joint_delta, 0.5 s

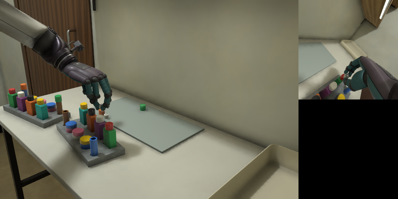R joints -55 17 -38 110 -47 66 115, 470 -7 135, 8 -25 -96, 28 -92 26, 9, tips 15 35 124, 23 59 125, 6 59 125, -10 42 56, -22 42 51. Torso joints 633. Base. Camera 32 -572 430, 70 61 -37, 66 -75 1

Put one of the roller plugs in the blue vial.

R462499489634442496663491t501511496i499493498m501494498r500499501l501500501 B500500500
